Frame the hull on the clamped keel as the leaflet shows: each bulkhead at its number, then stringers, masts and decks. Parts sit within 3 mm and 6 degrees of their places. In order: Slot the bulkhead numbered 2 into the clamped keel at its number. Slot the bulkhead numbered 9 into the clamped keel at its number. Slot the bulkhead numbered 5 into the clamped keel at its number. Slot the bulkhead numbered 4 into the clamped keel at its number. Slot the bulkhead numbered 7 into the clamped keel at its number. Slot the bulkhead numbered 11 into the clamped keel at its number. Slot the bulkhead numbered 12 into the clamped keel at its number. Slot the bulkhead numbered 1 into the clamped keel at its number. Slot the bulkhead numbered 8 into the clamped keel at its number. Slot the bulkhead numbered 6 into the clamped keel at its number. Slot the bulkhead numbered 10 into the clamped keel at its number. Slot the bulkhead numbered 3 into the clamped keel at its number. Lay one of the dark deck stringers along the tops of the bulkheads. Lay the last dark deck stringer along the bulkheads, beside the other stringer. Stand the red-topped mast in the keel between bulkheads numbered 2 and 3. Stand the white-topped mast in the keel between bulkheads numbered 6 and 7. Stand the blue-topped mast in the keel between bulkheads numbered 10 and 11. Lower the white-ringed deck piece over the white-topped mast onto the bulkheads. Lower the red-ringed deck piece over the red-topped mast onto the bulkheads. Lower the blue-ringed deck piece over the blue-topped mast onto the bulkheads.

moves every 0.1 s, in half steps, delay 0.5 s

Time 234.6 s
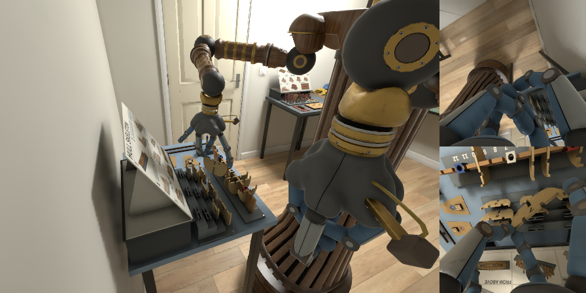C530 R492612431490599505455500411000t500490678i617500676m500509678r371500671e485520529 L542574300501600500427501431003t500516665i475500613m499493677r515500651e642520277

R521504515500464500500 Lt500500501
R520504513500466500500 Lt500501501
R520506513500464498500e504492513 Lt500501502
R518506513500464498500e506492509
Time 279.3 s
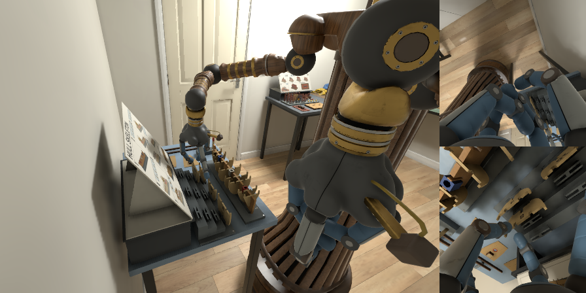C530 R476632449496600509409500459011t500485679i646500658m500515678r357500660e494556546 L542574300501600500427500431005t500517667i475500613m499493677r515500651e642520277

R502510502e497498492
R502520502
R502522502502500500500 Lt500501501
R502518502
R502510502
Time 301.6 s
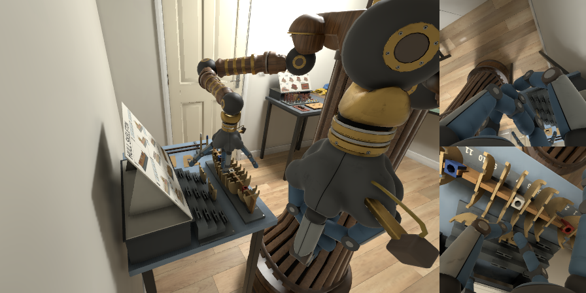C530 R510630433494600500503501400011t500485679i643500661m500516679r358500660e488548533 L542574300501600500427500431004t500516666i475500613m499493677r515500651e642520277

R486498498500534502500i503500497e501512492 Lt500501502
R485498496500536502500i503500497e500512488 Lt500501502
R485500496500536502500i503500497e500514488
R485502496500536502500e500514488 Lt500499498
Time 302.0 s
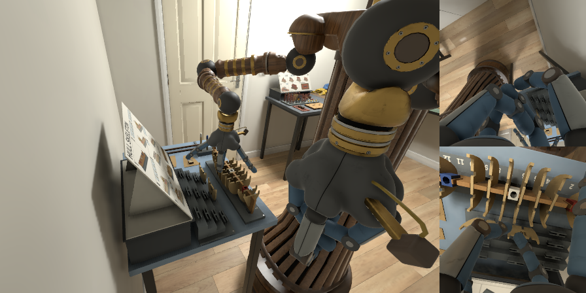C530 R506629431494600503475501403011t500484679i642500661m500515679r355500658e487549531 L542574300501600500427500431005t500517668i475500613m499493677r515500651e642520277

R485502496500536502500i503500497e500514490 Lt500500499
R485504496500536502500i503500497e500514490 Lt500500499
R485504496500536502500e501514492 Lt500500498
R487506496498536502500e503518491
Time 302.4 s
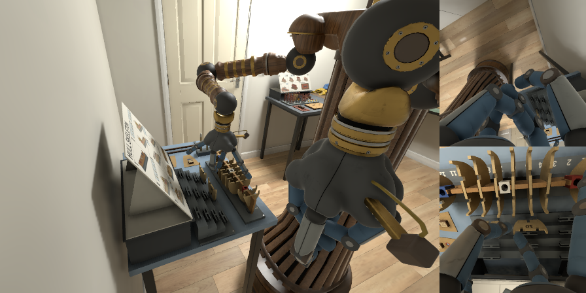C530 R503629430494600505450501413011t500484679i640500663m500515679r354500657e487552529 L542574300501600500427500431006t500518670i475500613m499493677r515500651e642520277

R485508496498536502500i506500495e503516491 Lt500499498
R485510496500534502500 Lt500498498
R485510496500532502500
R489514498500528502500i505500496
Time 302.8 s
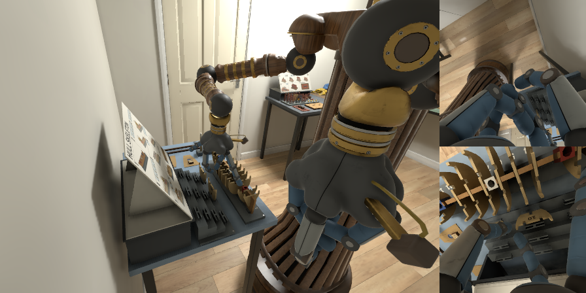C530 R499630429494600507428501431011t500484679i637500665m500515679r354500657e488555527 L542574300501600500427500431006t500518668i475500613m499493677r515500651e642520277

R494522499500518500500i505500496
R496524501500508500500i505500496
Ri504500496
R503502504
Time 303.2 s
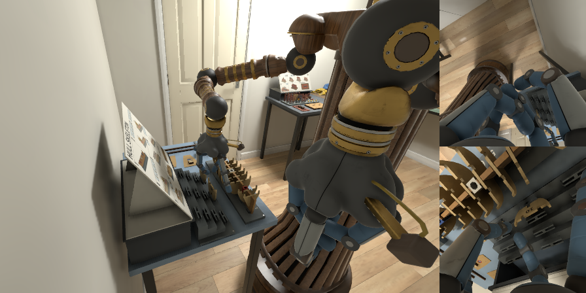C530 R496632428495599509412500453011t500484679i639500663m500515679r354500657e488559525 L542574300501600500427500431004t500516665i475500613m499493677r515500651e642520277

Lt500501501
hold
R500504502
R500514502 Lt500501501
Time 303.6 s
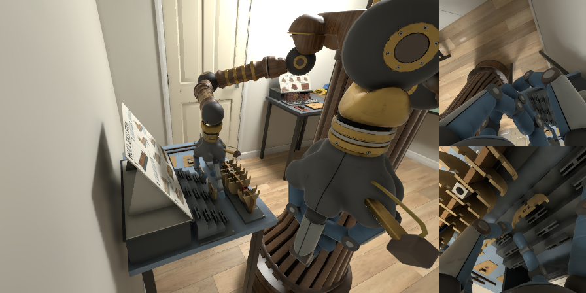C530 R495636427496599510408500461011t500484679i644500659m500515679r354500657e489562525 L542574300501600500427500431003t500516665i475500613m499493677r515500651e642520277

R500520502
R500520502e501506494 Lt500501502
R502514502e499502496
R503506504 Lt500501502
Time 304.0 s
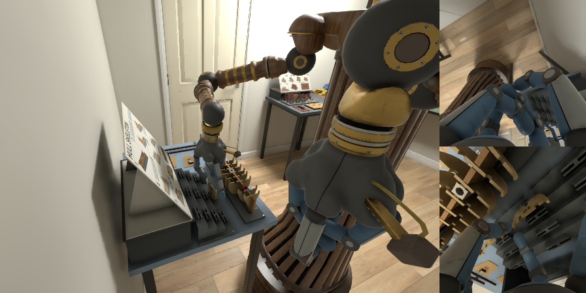C530 R495637427496599509408500460011t500484679i646500658m500515679r354500657e489562525 L542574300501600500427500431004t500516666i475500613m499493677r515500651e642520277

Lt500501502
Lt500501502
Lt500500501
Rt500505500m500495500 Lt500499498
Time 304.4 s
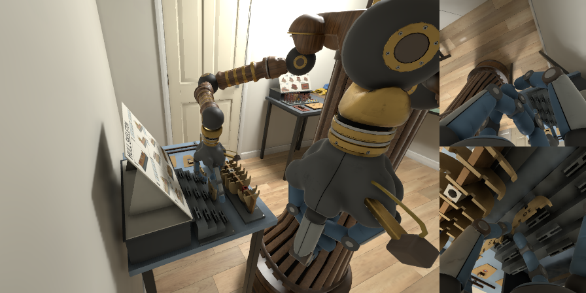C530 R495641427496599510408500460011t500484679i646500658m500515679r354500657e489564524 L542574300501600500427500431005t500517668i475500613m499493677r515500651e642520277

Lt500500499
Rt500505500m500495500 Lt500500499
Rt500505500m500494500 Lt500500498
R500490502t500502499m500497498
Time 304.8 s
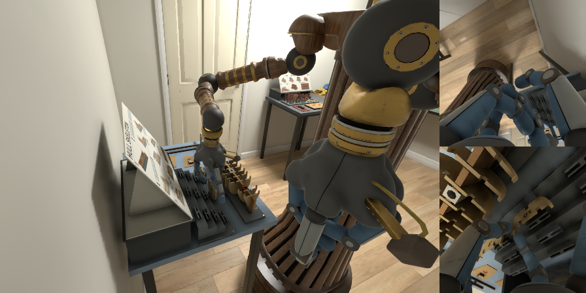C530 R495641427496599509408500460011t500484679i646500658m500515679r354500657e489564525 L542574300501600500427500431007t500519670i475500613m499493677r515500651e642520277

R501472504500498502500t500507495i496500504m500488492r504500503 Lt500499498
R504452510500490502500t500512491i492500506m500480486r506500505 Lt500498498
R505438519500478500500t500515490m500478485r508500506 Lt500498498
R505432528500470500500t500514491i492500506m500480486r508500506e492450526
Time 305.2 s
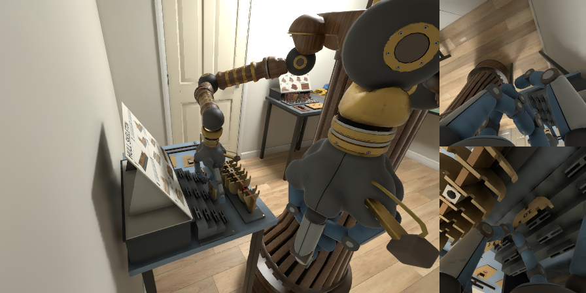C530 R495641427496599509408500460002t500489679i646500658m500511680r354500657e489564525 L542574300501600500427500431006t500518668i475500613m499493677r515500651e642520277

R503434532500466500500i492500506r508500506e495448529
R503442530500464498500i492500505m500480487r508500505e499458529
R505452530500464498500i492500505r508500505e501462530
R505458530500464500500i492500505r508500505 Lt500501501
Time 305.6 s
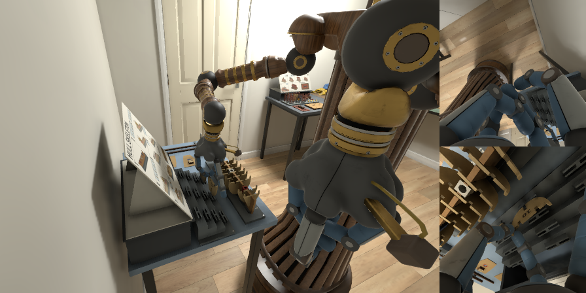C530 R495632429494599509412499453000t500491678i639500663m500510678r359500661e488559527 L542574300501600500427501431004t500516665i475500613m499493677r515500651e642520277

R503466532502464500500i492500505r506500504
R505476532502464500500i491500505r506500504
R505482532500464500500i491500504r507500504 Lt500500501
R505488532500464500500i493500503r507500504 Lt500500501
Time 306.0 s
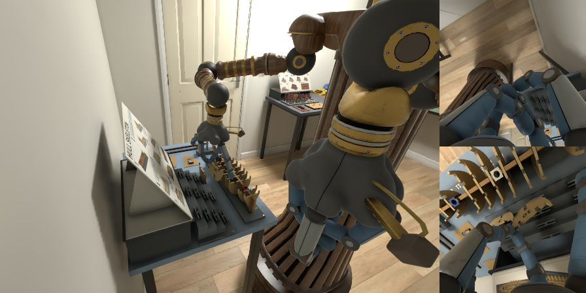C530 R496619435492599506428499431000t500491678i630500669m500509678r369500668e488549534 L542574300501600500427501431003t500515665i475500613m499493677r515500651e642520277

R503492532500464500500r507500504
R503496532502464498500 Lt500501501
R505500532502464498500e514486534 Lt500501502
R505502532500464500500e516484536
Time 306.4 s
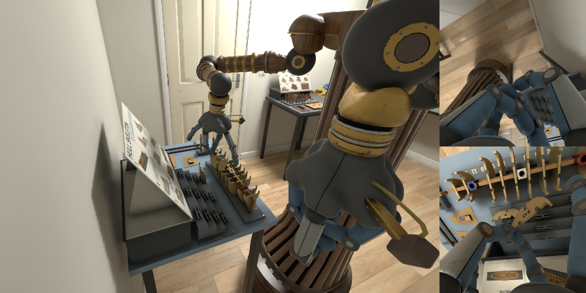C530 R497613441490599504450499413000t500491678i620500675m500509678r377500673e490543542 L542574300501600500427501431004t500516666i475500613m499493677r515500651e642520277

R505502532500466500500 Lt500501502
R505502532500466500500
R505504530500464500500 Lt500499498
R503506532500464500500 Lt500500498
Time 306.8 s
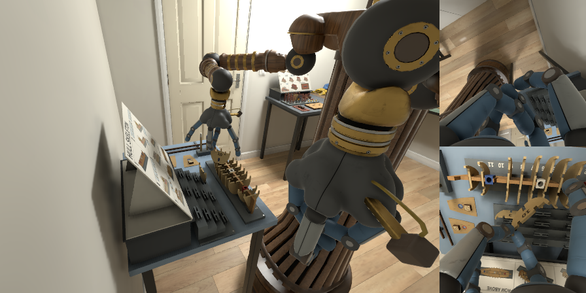C530 R498613448490599502477500403000t500491678i616500676m500509678r383500677e494540550 L542574300501600500427501431005t500517668i475500613m499493677r515500651e642520277

R505508532500464500500
R505508530500464500500 Lt500499498
R505508530500466500500
R504512526500472500500e519492527 Lt500498498
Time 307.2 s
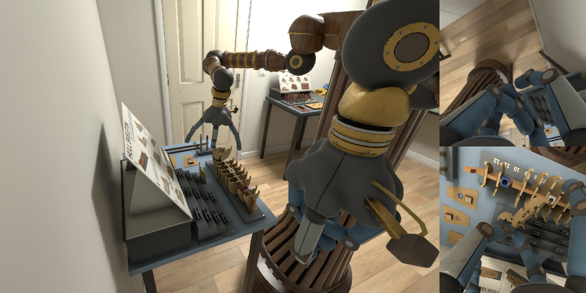C530 R498614454490599499504500400000t500491678i616500676m500509678r383500677e498538559 L542574300501600500427500431006t500518669i475500613m499493677r515500651e642520277

R503518516500482500500
R502516510500490500500
R503510504
R502502502
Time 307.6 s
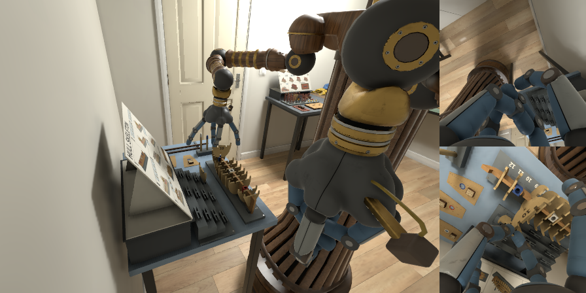C530 R499616460490599497531500405000t500491678i616500676m500509678r383500677e504537567 L542574300501600500427500431005t500517666i475500613m499493677r515500651e642520277

hold
Lt500501500
R500498502502500498500
R500500500503502491500 Lt500501501
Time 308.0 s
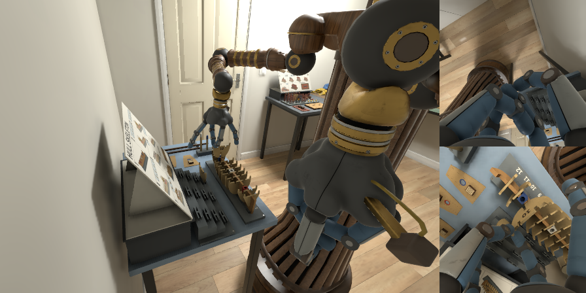C530 R499619463491599496540500408000t500491678i616500676m500509678r384500677e506537569 L542574300501600500427500431003t500515665i475500613m499493677r515500651e642520277

R498504498506502487500
R498506498508502485500 Lt500500501
R498510500506500487500 Lt500500501
R500518502
R503524504 Lt500501502
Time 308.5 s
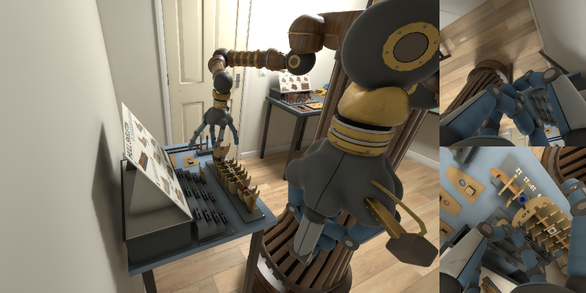C530 R499619463492600496540500408000t500491678i616500676m500509678r384500677e505537569 L542574300501600500427500431004t500516665i475500613m499493677r515500651e642520277

R502530502
R502526502 Lt500501502
Lt500501502
R502502502
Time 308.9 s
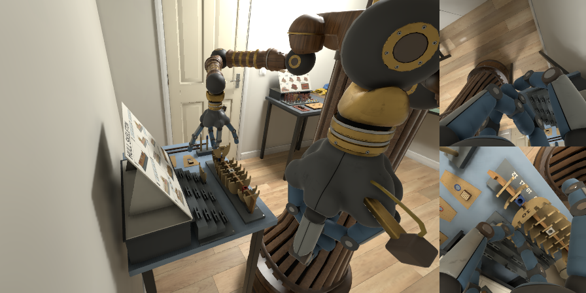C530 R499621462502600501539500408000t500491678i616500676m500509678r384500677e503538565 L542574300501600500427500431004t500516667i475500613m499493677r515500651e642520277

Lt500499498
Lt500500499
R500500502 Lt500500499
R500506502 Lt500500498
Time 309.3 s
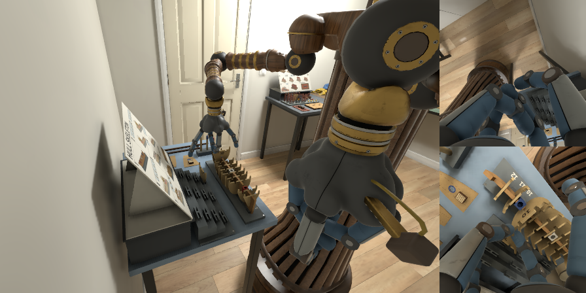C530 R499627462502600501539500408000t500491678i616500676m500509678r384500677e503542565 L542574300501600500427500431006t500518669i475500613m499493677r515500651e642520277

R502510502500502500500
R502510502 Lt500499498
R502510502 Lt500499498
R502510502
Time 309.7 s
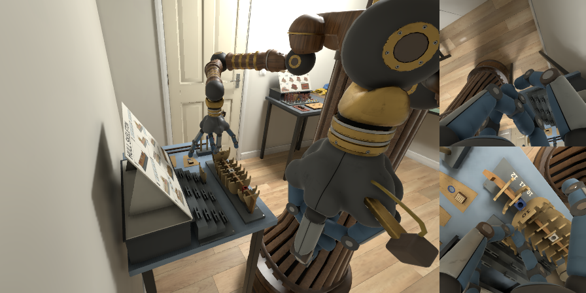C530 R499627462502600501539500408000t500491678i616500676m500509678r384500677e503542565 L542574300501600500427500431006t500518668i475500613m499493677r515500651e642520277

R500510502
R500510502e497500496
R502510502
R502510502
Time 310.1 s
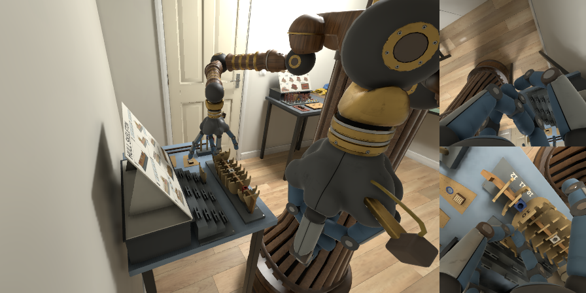C530 R499630463502600501538500408000t500491678i616500676m500509678r384500677e503543565 L542574300501600500427500431005t500517666i475500613m499493677r515500651e642520277

R500510502 Lt500500501
R500510502
R502510502
R502510502 Lt500500501
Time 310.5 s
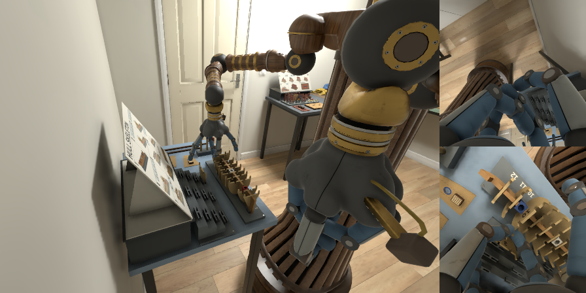C530 R499632463502600501538500408000t500491678i616500676m500509678r384500677e503544565 L542574300501600500427500431004t500516665i475500613m499493677r515500651e642520277

R502510502
R502510502 Lt500501502
hold
Lt500501502
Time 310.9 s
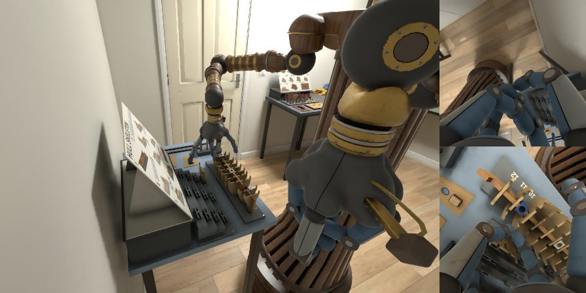C530 R499635463502600501538500408000t500491678i616500676m500509678r384500677e503546565 L542574300501600500427500431004t500516666i475500613m499493677r515500651e642520277

Lt500501502
Lt500501502
Rt500512493m499483490r501500500 Lt500501502
Rt500505497m499493496 Lt500501501
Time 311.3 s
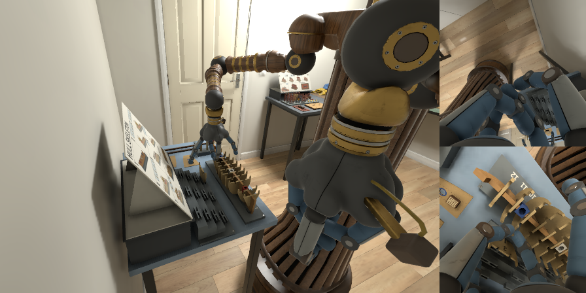C530 R499637463502600501538500408000t500491678i616500676m500509678r384500677e503547565 L542574300501600500427500431005t500517667i475500613m499493677r515500651e642520277

R502500502500500498500t500499500m500501500r499500500 Lt500500498
Rt500499500r499500500 Lt500501499
R500500502500500500500t500498500m500501500 Lt500500499
Rt500498499m500502499 Lt500499498
Rt500497499m500503499
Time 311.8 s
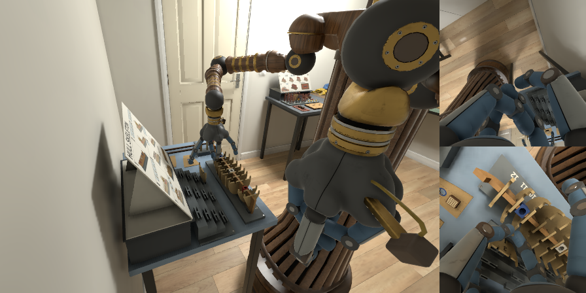C530 R499637463502600501538500408000t500491678i616500676m500510678r384500677e503547565 L542574300501600500427500431006t500518670i475500613m499493677r515500651e642520277

Lt500499498
Rt500499500m500503500 Lt500498498
Rm500503501
R502498500 Lt500499498
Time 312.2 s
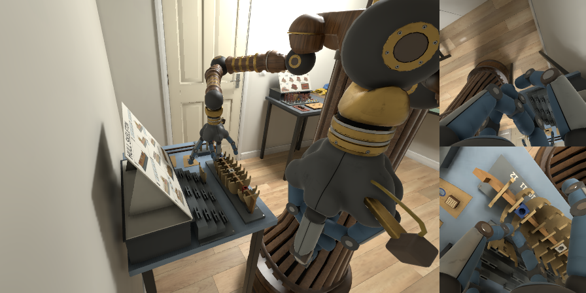C530 R499637463503600501538500408003t500488678i616500676m500511678r383500677e504547565 L542574300501600500427500431007t500519669i475500613m499493677r515500651e642520277

R502484500500502500500m500503502 Lt500500499
R502466500500506500500
R500466502500516502500t500500501i508500496m500501501r492500496
R500478500501526504500t500499501i519500490r483500490
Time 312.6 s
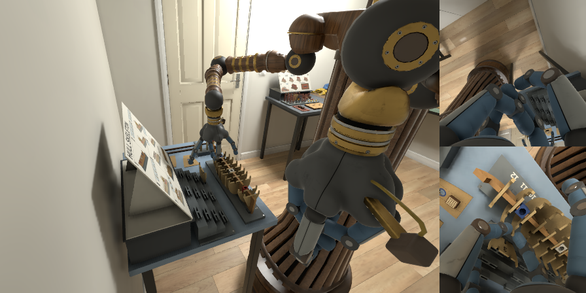C530 R499637463503600501538500408007t500486677i616500676m500513677r383500677e504547565 L542574300501600500427500431004t500517666i475500613m499493677r515500651e642520277

R500492498500532502500i520500488r483500490 Lt500500501
R498498498500536502500t500498500i516500489r484500489
R496500499503536504500i513500490r486500489e494510491
R495498497503536504500r489500491 Lt500501501
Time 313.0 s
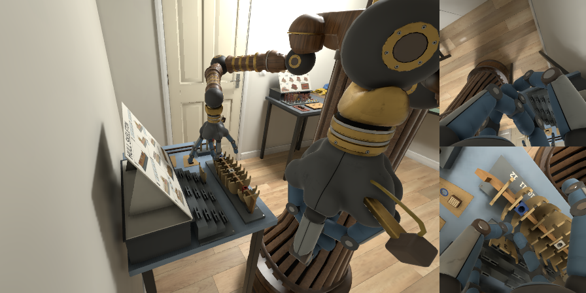C530 R499632462503600501535500406010t500486678i616500676m500516678r383500677e503545565 L542574300501600500427500431004t500516665i475500613m499493677r515500651e642520277

R493498495501536504500 Lt500501501
R491500495501536504500i503500498r496500497 Lt500501502
R491500493501536504500e493512485
R489498494500534502500i501500499e493510483 Lt500501502
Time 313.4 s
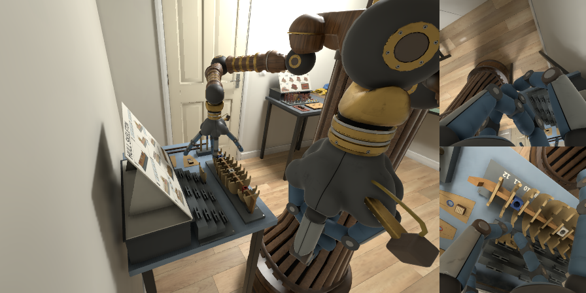C530 R498630462501600501510501401011t500485678i637500664m501516678r364500665e503547564 L542574300501600500427500431004t500516666i475500613m499493677r515500651e642520277

R486498492502534502500e491512485 Lt500501502
R486500490503536504500e489512482 Lt500501502
R486502490501536504500i503500497e491512481 Lt500500501
R486502490501536504500 Lt500499498
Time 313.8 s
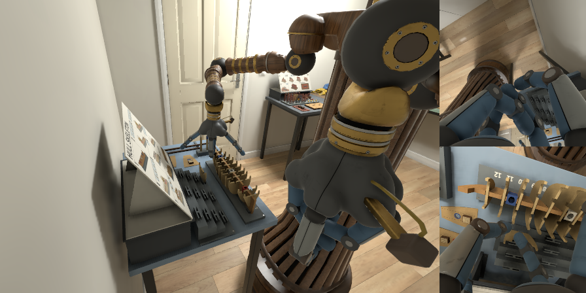C530 R496631461498600502482502402012t500484678i646500658m501516678r354500658e503550563 L542574300501600500427500431005t500517667i475500613m499493677r515500651e642520277

R486502490501536504500 Lt500500499
R486504490501534504500i505500496 Lt500500499
R485506492501534504500 Lt500500498
R484508491501536504500i503500497
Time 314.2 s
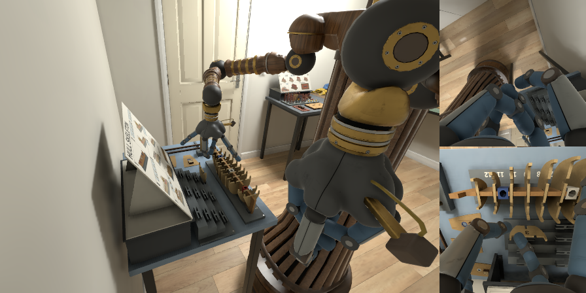C530 R493630459497600504456503410012t500484678i642500661m501516678r354500657e501552559 L542574300501600500427500431006t500518670i475500613m499493677r515500651e642520277

R486510490503536504500 Lt500499498
R486512490503534504500e492516477 Lt500498498
R484512491501534504500i499500500e495516481
R486514492501532504500e495516483
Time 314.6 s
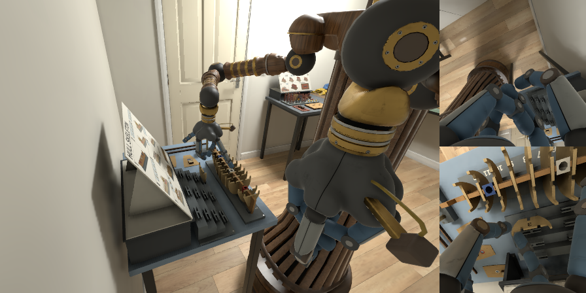C530 R490631456496600506433502426012t500484678i645500659m501516678r354500657e500556556 L542574300501600500427500431006t500518669i475500613m499493677r515500651e642520277

R491520495500524502500
R496528499500514502500i501500500
R498522500i500500501
Ri500500501
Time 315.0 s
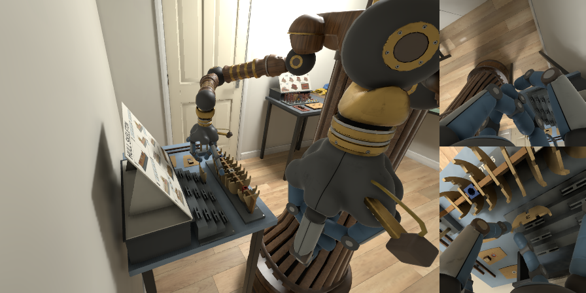C530 R486634454496600508415501447012t500484678i647500657m501516678r354500657e499560551 L542574300501600500427500431004t500516666i475500613m499493677r515500651e642520277

Lt500501501
hold
Lt500501501
R502506502 Lt500501501
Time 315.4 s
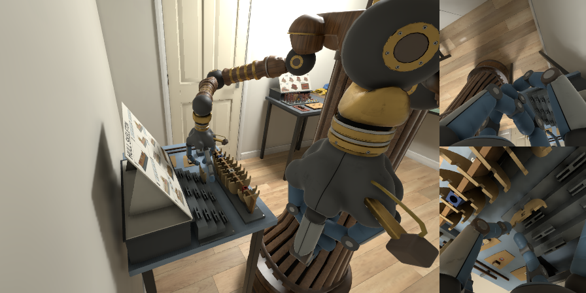C530 R484639453496599510408500461012t500484678i647500657m501516678r354500657e499564549 L542574300501600500427500431003t500515665i475500613m499493677r515500651e642520277

R503516504i501500499
R503522504 Lt500501502
R502520502
R502512502 Lt500501502
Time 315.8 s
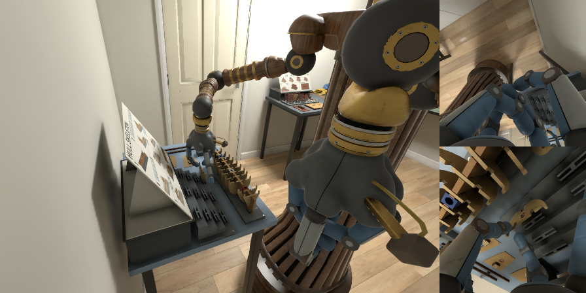C530 R484640453496599510408500461012t500484678i645500658m501516678r354500657e499564549 L542574300501600500427500431004t500516666i475500613m499493677r515500651e642520277

Ri502500498 Lt500501502
Lt500501502
Lt500500501
Ri502500498m499499500 Lt500499498
